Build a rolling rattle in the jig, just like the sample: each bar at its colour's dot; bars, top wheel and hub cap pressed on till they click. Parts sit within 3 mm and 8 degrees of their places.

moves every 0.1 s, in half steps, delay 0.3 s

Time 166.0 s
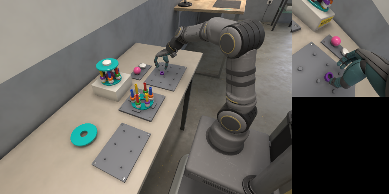C543 R510622439500600500416500554036t512515605i518563605m504563605e559550357

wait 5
R500516500
R500532500t500503500i500498500m500498500
R500542500t501505500i500497500
R500540500t500503500
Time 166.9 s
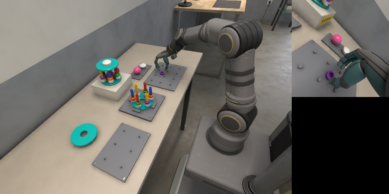C543 R510623440500600500415500553036t512515605i518563605m504563605e558551358

R500528500t500505500i500495500m500495500
R499516498t500505500i500495500
Ri500494500m500495500
R498502501t500504500i500495500m500495500
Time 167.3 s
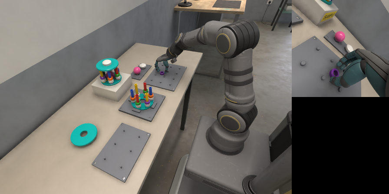C543 R511629440500600500415500553030t513518605i518561605m504561605e557551360

Rt500501500i500499500m500499500
Rt500505499i500498499m500499499
Rt500507498i500497499
Rt500508498i500495499m500497499
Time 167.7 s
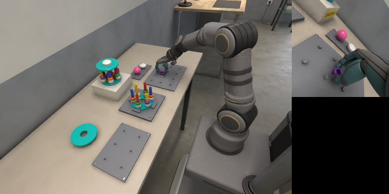C543 R510631439500600500415500553021t513522605i518555606m504556605e557552360

R500486500500502500500
R498460496500504500500t500506499
R485440481500508500500
R466430454500514500500
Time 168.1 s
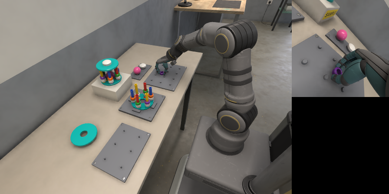C543 R510631439500600500415500553019t513524604i518555605m504557605e556552361

R446434425499518498500
R435440409500520500500
R427444401500522500500
R423446399500522500500
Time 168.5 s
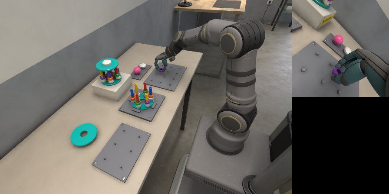C543 R508623436500600500418500557019t513524605i518554605m504556605e559550356

R423448399500522500500
R424452396500522500500
R424458396500522500500
R423466392500522500500
